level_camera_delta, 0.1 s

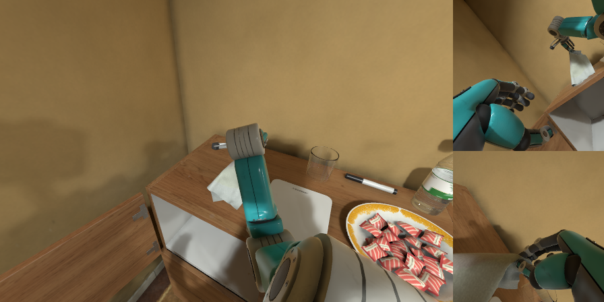R 66 273 430, 13 91 40, 28 -42 86, 0, tips 10 31 79, 13 39 82, 3 40 82, -8 35 81, -18 36 72. L -207 363 40, 34 56 76, -3 81 -59, 34, tips 10 -9 82, 14 -53 83, 2 -53 83, -8 -54 80, -18 -55 72. Head -60 33. Camera 1223, 0 55 84, 100 0 0

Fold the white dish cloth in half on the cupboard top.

R499500500504511507500t502509495i500491496m500497499r500501500 L500500500500500500501t500500500i500500500m500500500r500500500l500500500
